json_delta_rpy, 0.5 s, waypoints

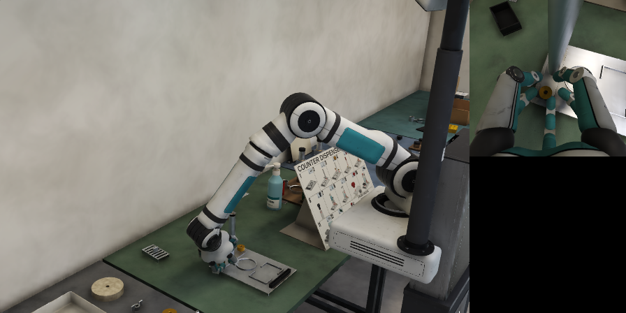R 487 261 46, 23 -66 -71, -74 36 -57, 41, tips 0 -28 146, 27 -8 147, 16 23 147, -11 27 146, -26 -9 147. Base. Camera -383 1390 943, 55 -75 -37, -80 -60 3

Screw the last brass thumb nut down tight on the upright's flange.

{"arm": {"position": {"x": 1.9, "y": -0.4, "z": -0.6}, "rotation": {"roll": 30.0, "pitch": -29.6, "yaw": -52.3}, "grip": 0.25, "index": {"index_x": 0.0, "index_y": -0.1, "index_z": 0.0}, "middle": {"middle_x": 0.1, "middle_y": 0.0, "middle_z": 0.0}, "ring": {"ring_x": -7.4, "ring_y": -6.9, "ring_z": -0.2}, "little": {"little_x": -0.4, "little_y": 0.3, "little_z": 0.4}}, "base": {"forward": 0.2, "left": 0.0, "turn_left": 0.0}}
